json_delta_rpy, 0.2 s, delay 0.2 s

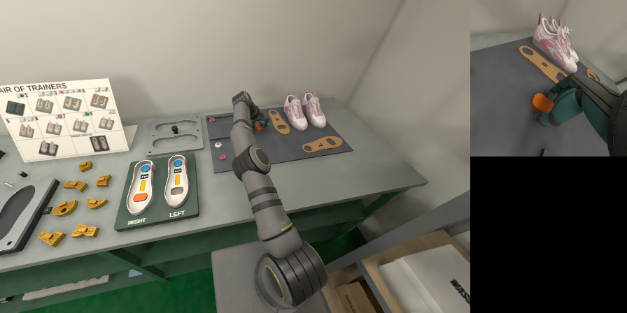R 670 -119 844, 20 0 -98, -1 -100 0, 25, tips 13 13 104, 12 66 105, 5 37 62. Base. Head -12 48. Camera 17 142 1391, 65 -14 -74, -21 -98 0

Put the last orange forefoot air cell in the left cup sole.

{"arm": {"grip": 0.21, "thumb": {"thumb_x": 0.1, "thumb_y": 1.0, "thumb_z": 0.1}}}
